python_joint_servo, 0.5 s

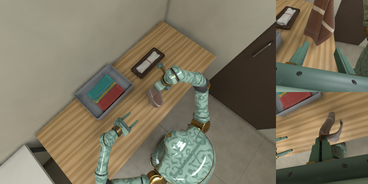R joints 164 27 -84 68 -127 155 -6, 529 -164 409, 26 13 -96, -10 -98 -16, 3. L joints 127 50 -75 105 -55 65 -56, 529 61 268, -4 -91 -41, -100 4 1, 60. Torso joints 90. Base. Camera 393 121 1180, 24 -22 -94, -72 -69 -2
right.servo_j([2.858, 0.466, -1.460, 1.184, -2.220, 2.709, -0.104])
right.gripper.move(0.003)
left.servo_j([2.212, 0.879, -1.313, 1.839, -0.956, 1.138, -0.969])
left.gripper.move(0.060)
torso.move(0.090)
base.move(0.000, 0.000, 0.000)

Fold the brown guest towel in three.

right.servo_j([2.863, 0.462, -1.473, 1.172, -2.234, 2.731, -0.068])
right.gripper.move(0.000)
left.servo_j([2.206, 0.873, -1.311, 1.846, -0.954, 1.115, -0.951])
